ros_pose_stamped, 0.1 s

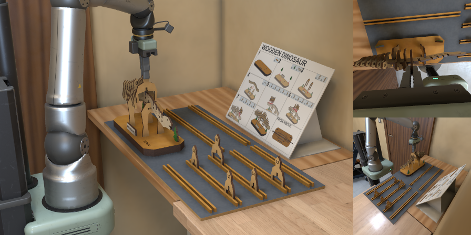R 377 270 228, 0 0 -100, 0 -100 0, 5. Base. Camera -283 -1441 750, 38 86 -34, 91 -42 -3
pose: {position: {x: 0.3773, y: 0.2699, z: 0.2282}, orientation: {x: -1.000, y: 0.000, z: 0.001, w: 0.000}}
gripper: {position: 0.0050}
base: {forward: 0.0000, left: 0.0000, turn_left: 0.000}

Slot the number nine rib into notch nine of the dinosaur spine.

pose: {position: {x: 0.3764, y: 0.2697, z: 0.2182}, orientation: {x: -1.000, y: 0.000, z: 0.001, w: 0.000}}
gripper: {position: 0.0000}
base: {forward: 0.0001, left: -0.0001, turn_left: 0.000}
